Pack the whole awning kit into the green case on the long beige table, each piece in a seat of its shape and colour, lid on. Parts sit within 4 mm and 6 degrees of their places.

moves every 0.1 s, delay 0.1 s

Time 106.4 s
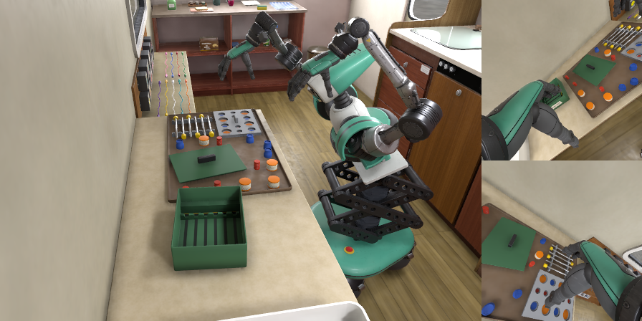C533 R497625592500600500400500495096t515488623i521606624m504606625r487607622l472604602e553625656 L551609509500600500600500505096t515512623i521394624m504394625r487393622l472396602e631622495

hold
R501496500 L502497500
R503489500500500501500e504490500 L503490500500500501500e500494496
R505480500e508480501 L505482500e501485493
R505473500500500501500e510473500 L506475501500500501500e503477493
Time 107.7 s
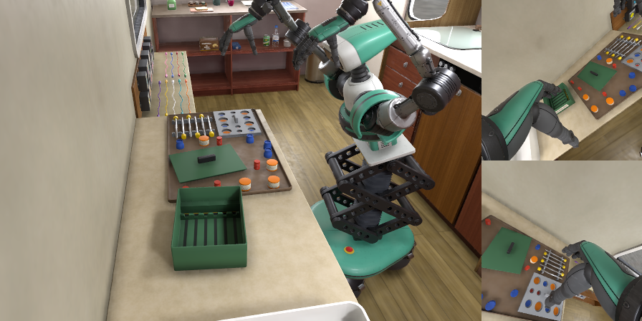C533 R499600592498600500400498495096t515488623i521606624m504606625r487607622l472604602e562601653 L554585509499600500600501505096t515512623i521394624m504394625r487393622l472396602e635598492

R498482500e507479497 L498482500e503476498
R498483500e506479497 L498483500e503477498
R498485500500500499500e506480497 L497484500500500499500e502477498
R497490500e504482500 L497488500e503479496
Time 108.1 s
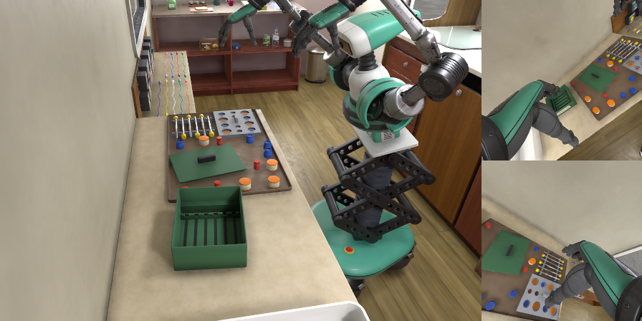C533 R498592592498600500400498495096t515488623i521606624m504606625r487607622l472604602e566591652 L553577509499600500600501505096t515512623i521394624m504394625r487393622l472396602e636587492

R497496500e502489501 L497495500e501488496
R498501500 L497500500e499497498
hold
L499498500500500500500
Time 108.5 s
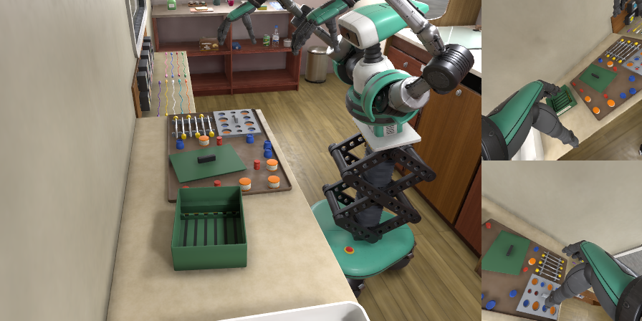C533 R497591592499600500400499495096t515488623i521606624m504606625r487607622l472604602e567586652 L552575509500600500600500505096t515512623i521394624m504394625r487393622l472396602e637582491

hold
hold
Lm500502500
Li498500500m500519499r500511501l500502501
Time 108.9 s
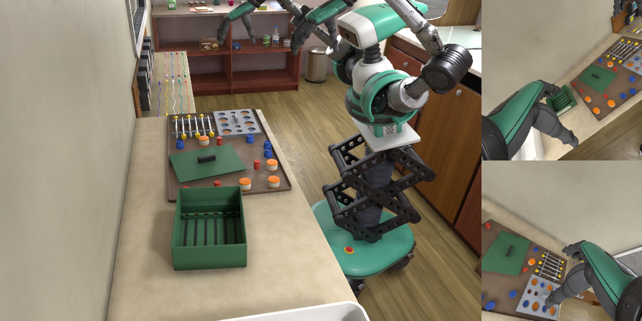C533 R497591592499600500400499495096t515488623i521606624m504606625r487607622l472604602e567586652 L551575509500600500600500505096t515512623i521394624m504394625r487393622l472396602e636582491

Li496500500m500544485r500542494l502524507
Li495500500m502554462r502563467l506554496
Lm502539457r503549448l507560468
Li498500500m502516471r502521458l505536455
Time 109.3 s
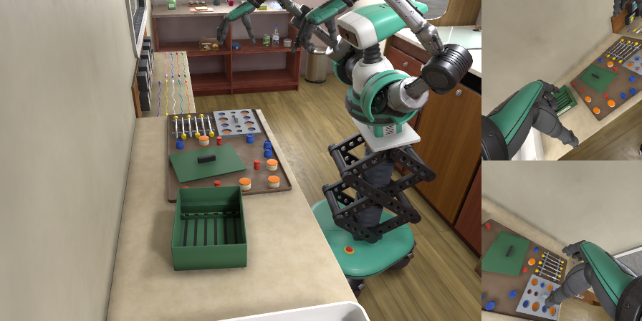C533 R497591592499600500400499495096t515488623i521606624m504606625r487607622l472604602e567586652 L551575509500600500600500505075t515512623i517395624m505448598r489451601l476440605e636582491

Ll501510466
Lm500501494
Lm500500495r500500498l500498495
Lr500500498l500499497
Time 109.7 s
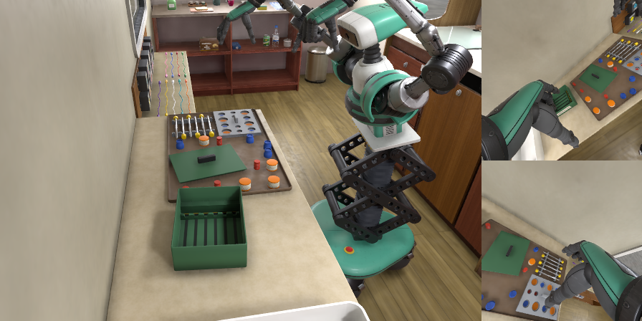C533 R497591592499600500400499495096t515488623i521606624m504606625r487607622l472604602e567586652 L551575509500600500600500505072t515512623i515394624m506457577r490461570l478462562e636582491

Ri501500500r500489501l500498501 Lr500500498l501500498
Ri502500500m501500500r500458494l502476507 Lr500500498
Ri502500500m502500500r502437467l506446496
Rm502500500r503451448l507440468
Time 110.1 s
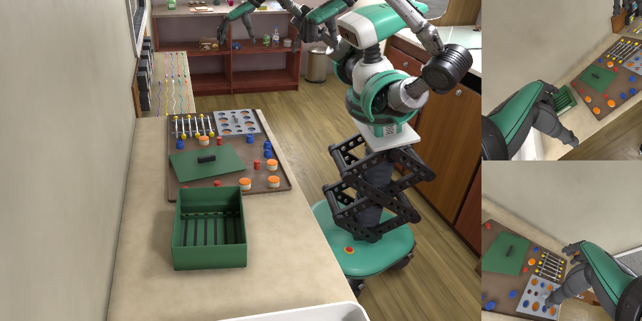C533 R497591592499600500400499495096t515488623i523605624m505606625r487575619l473587608e567586652 L551575509500600500600500505072t515512623i515394624m506456574r490461568l479461560e636582491

Rr502479458l505464455 Lr500499499
Rl501490466
hold
Rr500500498l500502495
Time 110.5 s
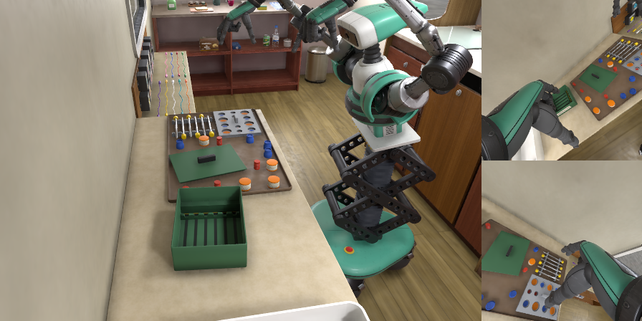C533 R497591592499600500400499495096t515488623i523606624m506606625r490539570l478538564e567586652 L551575509500600500600500505072t515512623i515394624m506456574r490460567l479461560e636582491

R500500500r500500498l500501497
R500501499499500499500r500500498l501500498
R501502496497499498500r500500498
R502503493495498497500
R503504491493497496500e499501504
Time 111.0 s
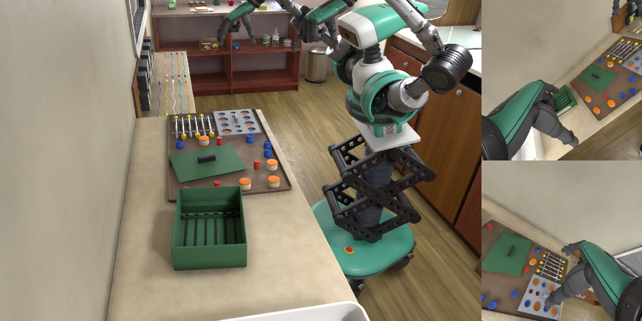C533 R497591591501600498400501495096t515488623i523606624m506606625r490539568l479539560e566587651 L551575509500600500600500505072t515512623i515394624m506456574r490460567l479461560e636582491

R504505489491497495500r500501499e500501506
R506505487489497494500e498502506
R507506484487496492500e497505506
R508505481484496491500e497504507
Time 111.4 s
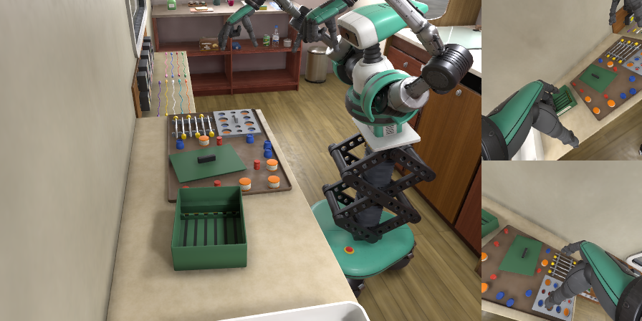C533 R499594586508599485401507490096t515488623i523606624m506606625r490540567l479539560e566587653 L552575509500600500600500505072t515512623i515394624m506456574r490460567l479461560e636581491

R509504480482496490500e496505508
R511500480480497488500e496506509
R513497480479497486500e496506509
R514494480477497484500e496507510
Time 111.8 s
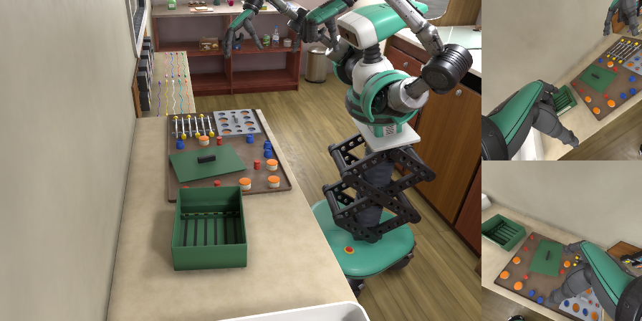C533 R504595576525589462404518481096t515488623i523606624m506606625r490540567l479539560e564589656 L551575509500600500600500505072t515512623i515394624m506456574r490460567l479461560e636582491

R514489480475498482500e496507511
R513485482474500480500e495508511
R511479485473501478500e496508512
R508475489472501475500e497511513
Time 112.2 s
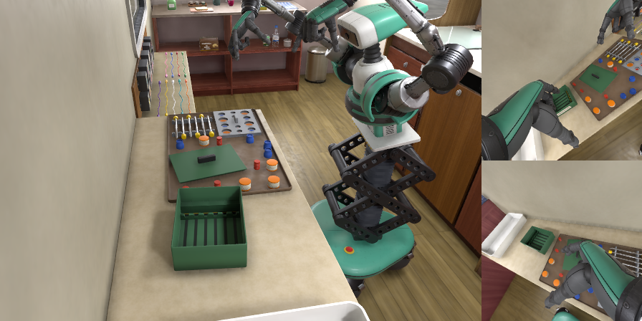C533 R510589567546561435411534468096t515488623i523606624m506606625r490540567l479539560e562592661 L551575509500600500600500505072t515512623i515394624m506456574r490460567l479461560e636581491

R504469494471502473500e497510513
R498466499470504471500e496511514
R493462501468506466500e496513515
R488460497466508457500e493518511
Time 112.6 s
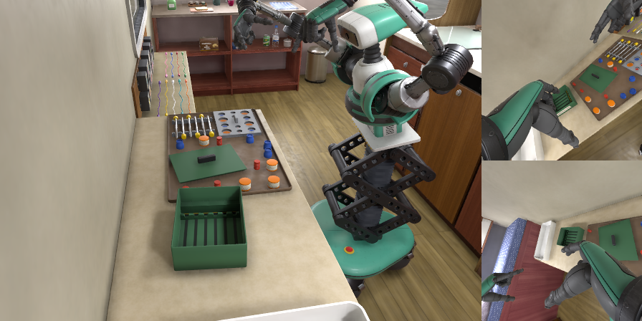C533 R513575563557507418427549453096t515488623i523606624m506606625r490540567l479539560e561596666 L551575509500600500600500505072t515512623i515394624m506456574r490460567l479461560e636581491

R485463491466508449500e492522507
R483470490468506445500
R481480495470504442500
R478490501471502440500
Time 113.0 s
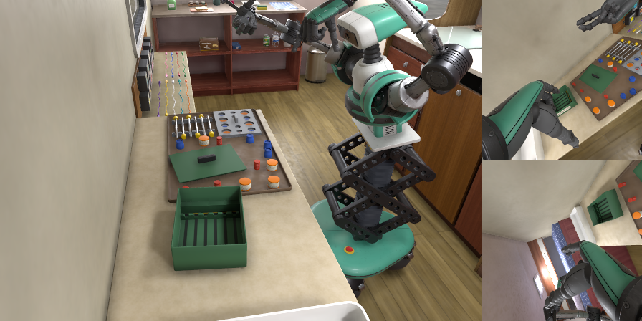C533 R506558561532442425456561434096t515488623i523606624m506606625r490540567l479539560e558605669 L551575509500600500600500505072t515512623i515394624m506456574r490460567l479461560e636581491

R476501504472500439500
R476514502475499438500
R480525496477498440500
R486531491478498444500e495514490
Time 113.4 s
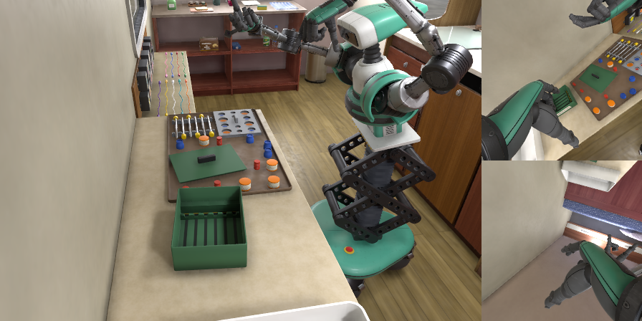C533 R492556562452422460512540409096t515488623i523606624m506606625r490540567l479539560e555613670 L551575509500600500600500505072t515512623i515394624m506456574r490460567l479461560e636582491

R491536490479498447500e497510492
R497538492478499448500e497509492
R502542493479501449500e497509491
R507543493479503451500e498508492
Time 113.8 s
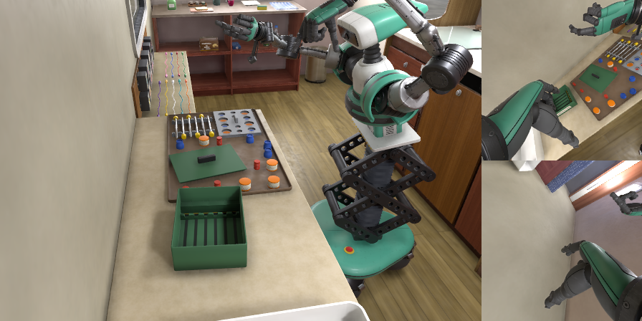C533 R486573559407472476528489404096t515488623i523606624m506606625r490540567l479539560e554619666 L551575509500600500600500505072t515512623i515394624m506456574r490460567l479461560e636582491

R511544493480504454500e498507492
R513547493482506455500e499505493
R511553494485509456500e499500491
R508559496488512457500e500495492
